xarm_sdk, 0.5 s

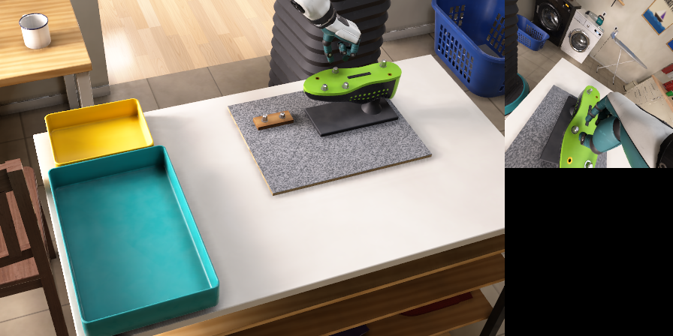R 537 -359 1047, 0 0 -100, 25 97 0, 12, tips 15 28 124, 15 65 126, 6 44 74, -10 40 66, -22 39 60. Base. Camera 1707 -1241 2097, -62 34 -71, 45 89 4
arm.set_servo_cartesian([537.1, -359.3, 1047.0, -179.9, 0.0, 165.3])
arm.set_gripper_position(103)
arm.move_thumb(15.0, 27.7, 124.3)
arm.move_index(15.1, 65.1, 125.6)
arm.move_middle(6.4, 43.7, 74.2)
arm.move_ring(-9.9, 40.4, 66.1)
arm.move_little(-21.7, 39.4, 59.7)
base.move(0.0, 0.0, 0.0)

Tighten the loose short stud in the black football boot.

arm.set_servo_cartesian([533.1, -359.0, 1035.0, -180.0, 0.0, 168.3])
arm.set_gripper_position(105)
arm.move_thumb(15.2, 28.0, 124.8)
arm.move_index(14.9, 65.6, 125.6)
arm.move_middle(6.4, 43.6, 74.2)
arm.move_ring(-9.9, 40.4, 66.2)
arm.move_little(-21.5, 39.4, 59.7)
